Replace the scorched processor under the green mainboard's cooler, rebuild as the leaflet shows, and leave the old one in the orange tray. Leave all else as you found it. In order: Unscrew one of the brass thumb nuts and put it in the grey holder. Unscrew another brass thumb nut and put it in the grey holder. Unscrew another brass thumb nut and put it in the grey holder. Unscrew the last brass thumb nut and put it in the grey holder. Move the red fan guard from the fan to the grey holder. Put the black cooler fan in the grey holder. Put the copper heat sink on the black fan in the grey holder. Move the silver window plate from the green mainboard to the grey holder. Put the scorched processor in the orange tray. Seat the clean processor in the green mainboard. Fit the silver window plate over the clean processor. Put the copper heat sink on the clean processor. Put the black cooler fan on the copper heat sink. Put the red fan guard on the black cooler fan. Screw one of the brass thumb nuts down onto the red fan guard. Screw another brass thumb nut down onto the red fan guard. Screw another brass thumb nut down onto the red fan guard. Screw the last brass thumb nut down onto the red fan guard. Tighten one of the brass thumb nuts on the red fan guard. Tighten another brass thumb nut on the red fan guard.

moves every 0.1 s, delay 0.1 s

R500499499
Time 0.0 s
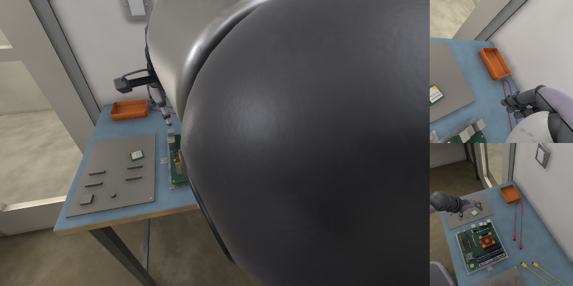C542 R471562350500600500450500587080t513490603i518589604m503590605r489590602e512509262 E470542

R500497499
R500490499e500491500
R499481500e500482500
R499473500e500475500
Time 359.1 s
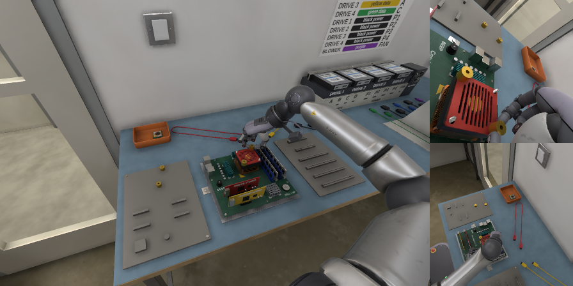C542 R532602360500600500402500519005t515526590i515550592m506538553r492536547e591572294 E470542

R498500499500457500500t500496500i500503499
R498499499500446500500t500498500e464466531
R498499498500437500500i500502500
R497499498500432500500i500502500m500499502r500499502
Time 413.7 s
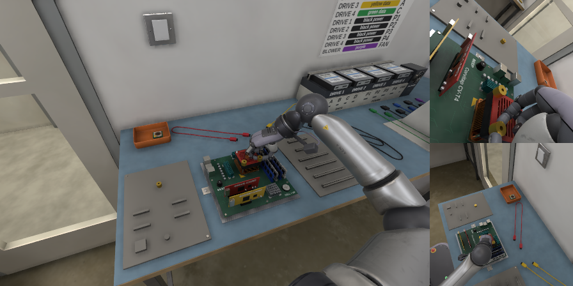C542 R535602348500600499401500513004t514527590i515549592m506538553r492536547e594585289 E470542

R500498499501498500500t500501500i500499500
R500498499501491500500t500499500i500501500e500489503
R499498499500482500500t500497500i500502500
R498499499500469500500t500496500i500503499
R498499499500458500500t500496500i500503499
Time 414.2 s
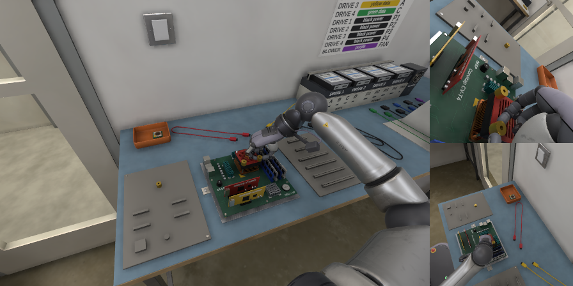C542 R535602348500600500400500504006t514525590i515551592m506538553r492536547e594582290 E470542

R499499499500447500500t500499500i499505500m500500501r500499501
R499499498500439500500m500499505r500499504
R498499498500434500500m500500505r500498505
R498499498500433500500m500500505r500499505
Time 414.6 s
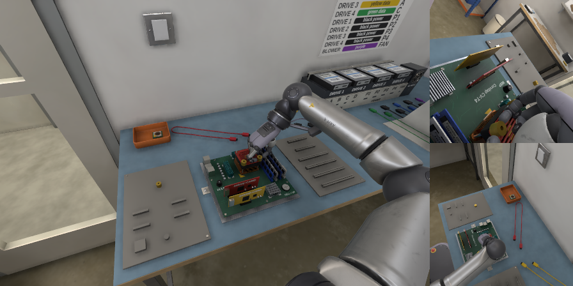C542 R535602347500600500415500447011t514523590i514555592m506537555r492535549e588565298 E470542

R498500498500432500500t501500500m500500505r500499504
R499499498500432500500r500500503
R499499498500432500500e467476513
R500499498500432500500e470469505
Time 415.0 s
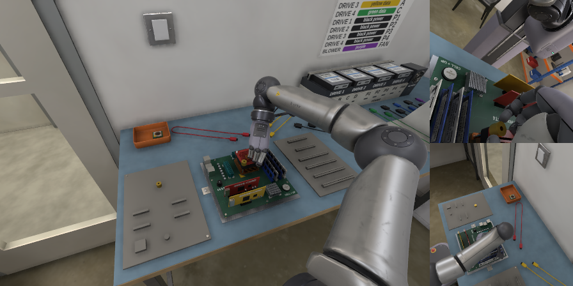C542 R535602347500600500483500401011t514523590i514556592m506537561r492534554e574554308 E470542

R501499498500432500500
R501498498499432500500
R502499499499433500500
R501499499500433500500
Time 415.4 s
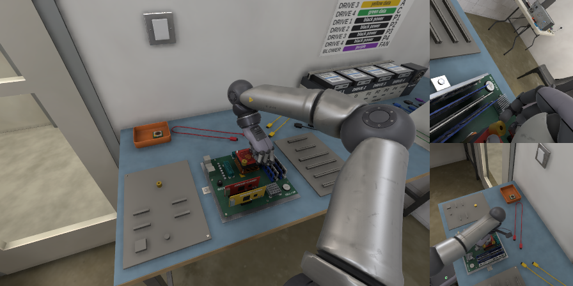C542 R536602346500600500562500422011t515523590i514556592m506537562r492534555e566545309 E470542

R501499499500433500500
R500499499500432500500
R501499500500432500500
R501499501500433500500
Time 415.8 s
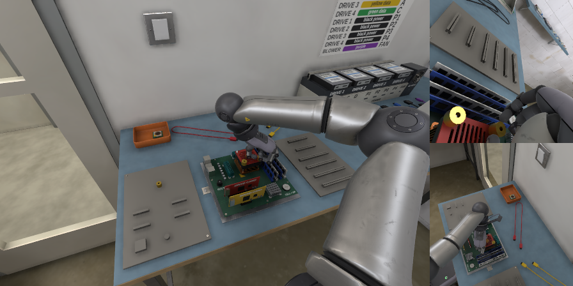C542 R536601346500600500600500493011t515523590i514556592m506537562r492534555e572545305 E470542

R500499501500433500500
R498500501500432500500e545578478
R497500500501432500500
R499500501501433500500e528592469
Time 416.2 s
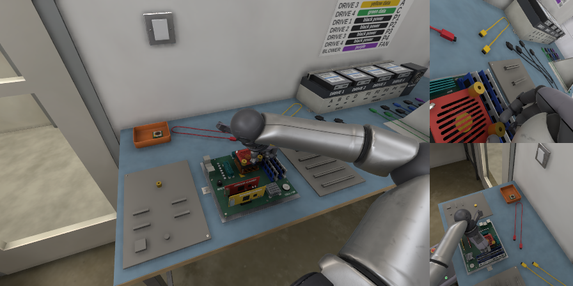C542 R536601347499600499571501570011t515523590i514556592m506537562r492534555e588559297 E470542

R501499501501433499500
R502499501501434498500
R501499501501440499500e508531474
R500500501501449500500
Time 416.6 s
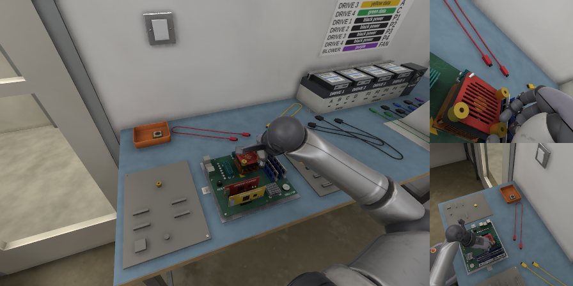C542 R536601347500600499497501600011t515523590i514556592m506537562r492534555e595588286 E470542

R499500501501461500500
R499499500501473500500
R499499500500485500500
hold
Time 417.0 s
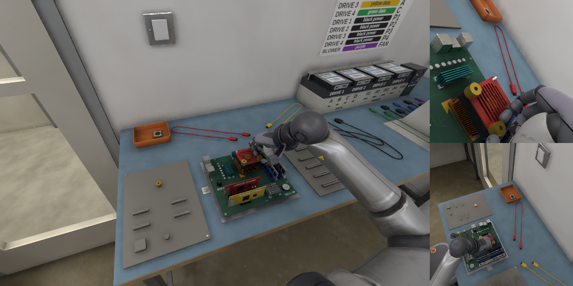C542 R536601348500600500446500584011t515523590i514556592m506537562r492534555e596592282 E470542

hold
hold
R499500499t500504500i501495499
R499501499t500505500
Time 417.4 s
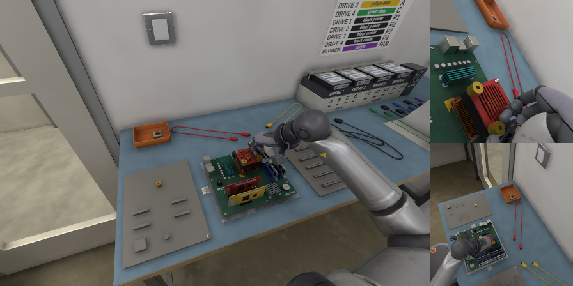C542 R536601348500600500442500581011t515523590i514556592m506537562r492534555e596592282 E470542

Ri501495500
Rt500501500i500495500
R499500500500501500500t500497500i500495500
R499500500500502500500t500500499i500498498
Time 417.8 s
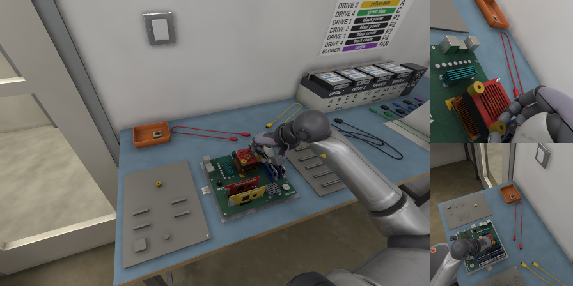C542 R536602348500600500442500581005t514526590i515550592m506537562r492534555e596592282 E470542

R499500500500509500500t501505497i501495496m500500498r500500498
R500500499500518500500t501508496i501495496m500500497
R500499499500531499500t501507497r500500497
R500499499500542499500t501507498i501493498m500500497
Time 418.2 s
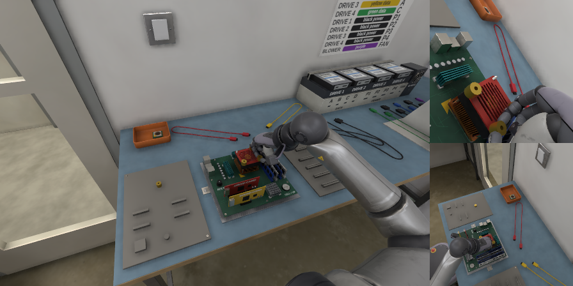C542 R536602348500600500454500589004t515527589i515550590m506537559r492534553e596592282 E470542

R500499498500553500500t501508498i502492497r500500498
R499499498500561500500t501508497m500500497r500500498
R499500498501566500500r500500498
R499500498501568499500t501508496i501491495m500500498r500500498
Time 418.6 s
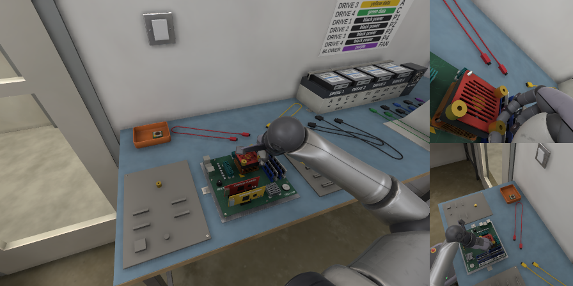C542 R536602347500600499518501598004t515527590i517550591m506537556r492534551e595584287 E470542

R498500498501568499500m500500498r500500498
R498500499500568500500
R498500499500568500500e460446528
R498500499500568500500m500501498r500501499e457449522
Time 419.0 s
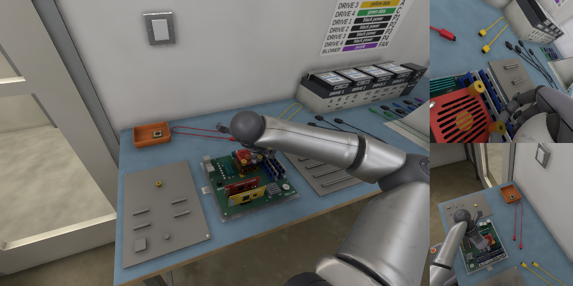C542 R536602347500600500585500553004t514527590i517549591m506537554r492534548e586563300 E470542

R498500499500568499500e456451516
R497500499499568499500e456455510
R498500499499568500500e457459506
R498500500500569500500i500492496r499501499e459463502
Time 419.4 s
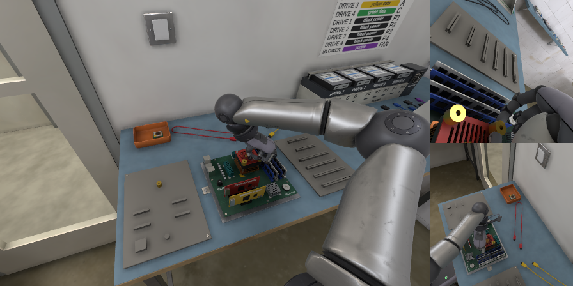C542 R536602346501600499596499473004t514527590i517549591m506538552r492535548e571546306 E470542

R498500501501569500500e469477502
R498499501501569500500
R498499501501568501500
R498499501501568501500
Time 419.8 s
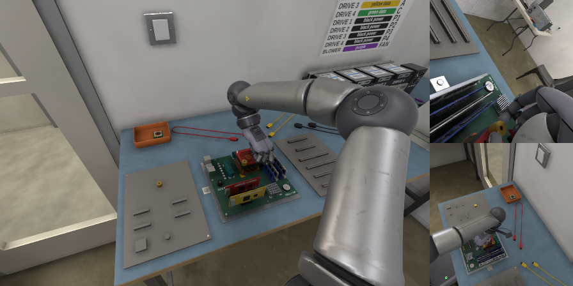C542 R536602346501600500544499410004t514527590i516549591m506538552r491536547e560537307 E470542

R499500501501568501500
R499500501501568501500e540518488
R500500501500568501500e555533481
R500500501500568501500e564551476
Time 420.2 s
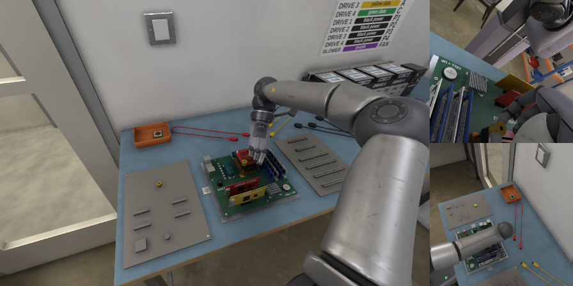C542 R535602347501600501463501407004t514527590i516549591m506538552r491536547e568540305 E470542

R501500501500566501500e563571472
R500500501500564501500
R499499501501559501500e534597477
R499498501501553502500e519579479
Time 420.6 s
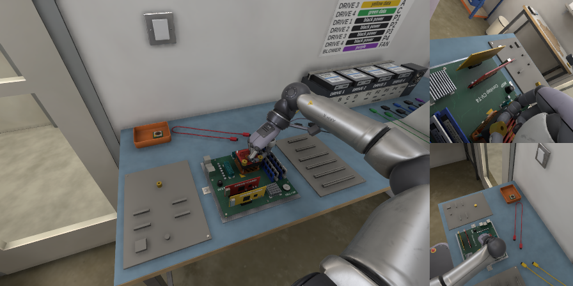C542 R536602347502600499408501462004t513527590i515550591m506538552r491536547e589562296 E470542

R500497500501542502500t503509497
R500496500501531501500e507525485
R500496499500518501500
hold
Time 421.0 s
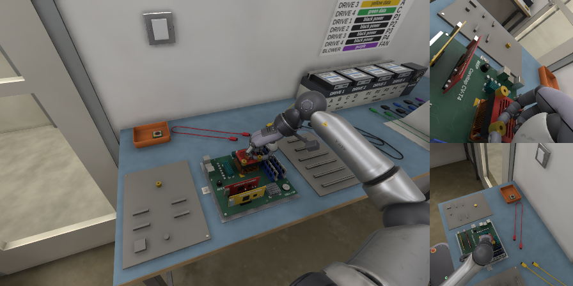C542 R535602348501600500400501509004t515527590i515550592m506538552r491536547e594583290 E470542

R499497499t502510496i502490495
R499497499501500500500
hold
hold
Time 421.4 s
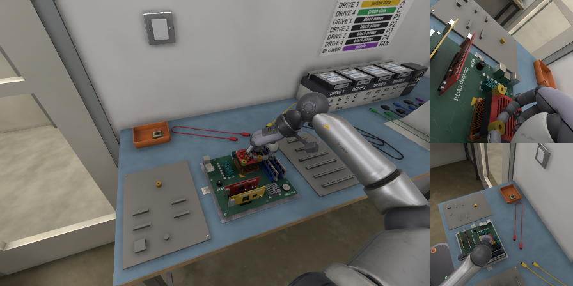C542 R535601348500600500401500514003t516528591i516550592m506538552r491536547e594584288 E470542

R499498498500499500500t501508496
R499499498500498500500t500503498i500496498
R498499498500491500500t500499500i500501500e500488503
R498499498500481500500t500498500i500502500
R498500499500469500500t500497500i500504500
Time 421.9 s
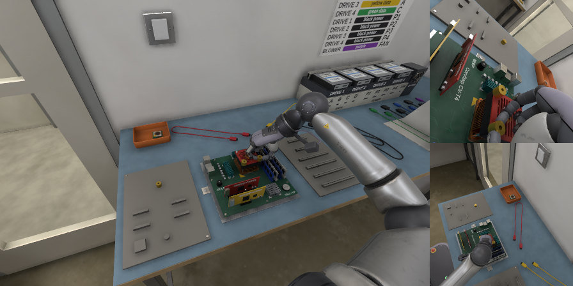C542 R535601348500600500401500511005t515527591i516550592m506538552r491536547e594583289 E470542

R498500499500458500500t500496500i500504500
R499500499500447500500i499505500m500499504r500499503
R499499498500439500500t499499500m500498506r501498505
R498499498500434500500i498501499m500499507r501498506
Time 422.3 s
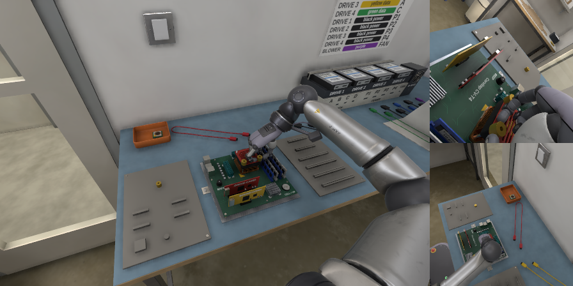C542 R535602347501600500407501464011t515523591i516555592m506538553r491535547e590571295 E470542

R498499498500432500500m499500505r500499505
R498499498500432500500m499500504r500500504
R499499498499432500500
R499499498499432500500e466473513
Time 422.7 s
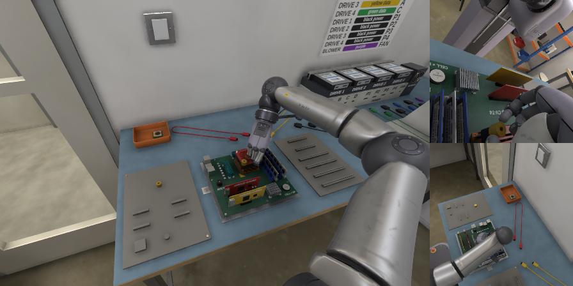C542 R535602347501600500463501407011t514523591i514556592m505536561r492534554e577556306 E470542

R500499498500432500500e469466505
R501498498500433500500
R502498498500433500500
R502499499499433500500
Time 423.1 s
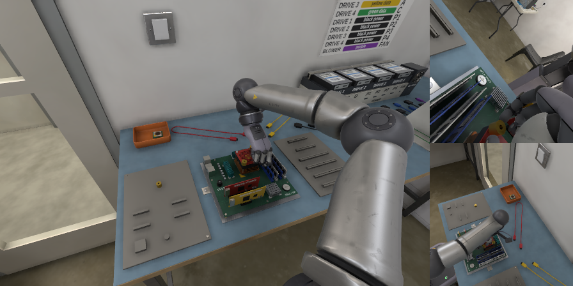C542 R535602346500600500544500410010t514523591i514556592m505536562r492534555e566546309 E470542

R501499500499432500500
R501499500500432500500
R500499499500432500500
R501499499500433500500
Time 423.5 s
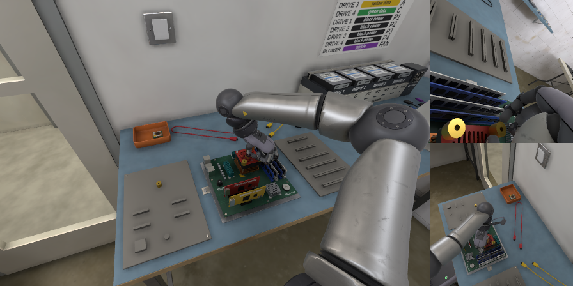C542 R536601347500600500596500473010t514523591i514556592m505536562r492534555e569544306 E470542

R500499500500433500500
R500499501500432500500e546548477
R498500501500432500500e546580478
R497500501500432500500
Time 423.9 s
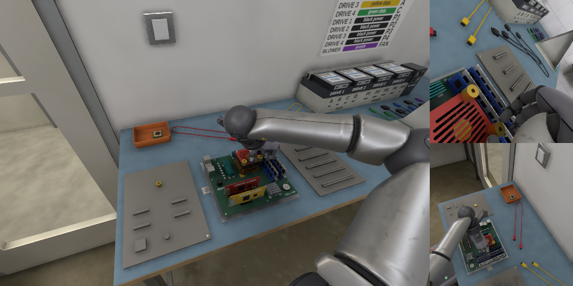C542 R537601347500600499585501553010t514523591i514556592m505536562r492534555e583553299 E470542

R500500501501433499500e526588469
R501499501501433499500
R502499501501435499500
R501499501501440500500e507534474
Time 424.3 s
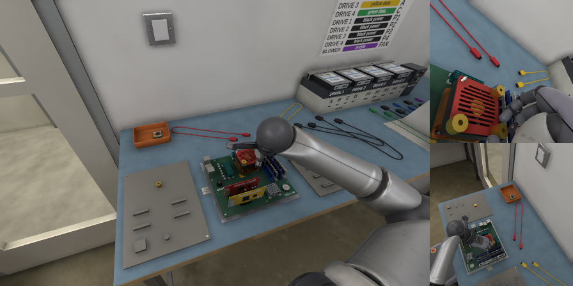C542 R536602347500600499517501599010t514523591i514556592m505536562r492534555e594583289 E470542

R500500501501448500500e505514483
R499500500501461500500
R499499500500473500500
R499499500500485500500
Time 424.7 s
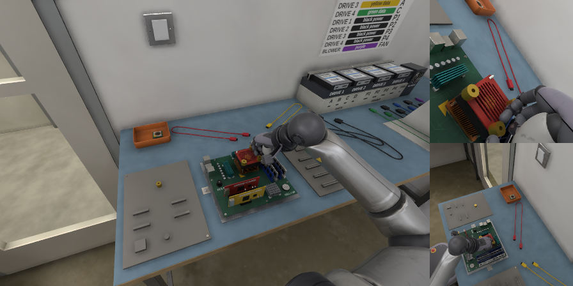C542 R536602348500600500453500588010t514523591i514556592m505536562r492534555e596591282 E470542

hold
hold
hold
Rt500504500i500496500
R499500500500501499500t500505500i501495500
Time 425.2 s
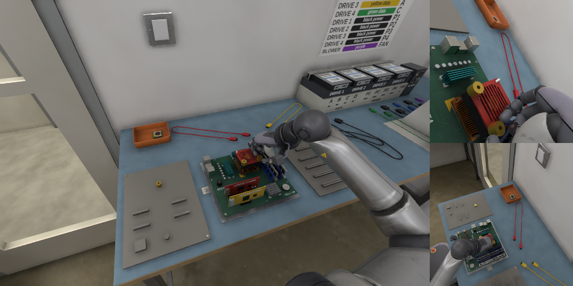C542 R536602348500600500441500581010t514523591i514556592m505536562r492534555e596592282 E470542

Ri501495500
Rt500501500i501495500
Rt500497499i500495500
R499500499500502500500t500499499i500499499
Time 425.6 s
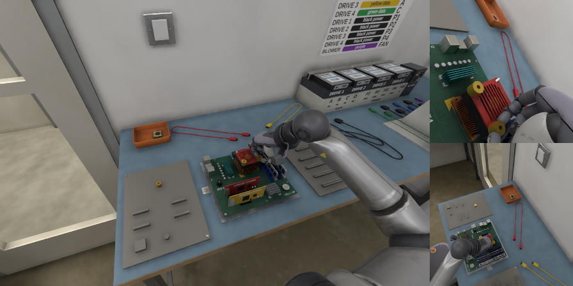C542 R536602348501600500442500582004t514526591i515551592m505536562r492534555e596591282 E470542

R499500499500509500500t501504497i501496497m500500499r500500499
R500500499500518500500t501508497i501493496m500500497r500500497
R500500499500531500500t501504499i501496498
R500499499500542500500t501504499i501495498m500500497
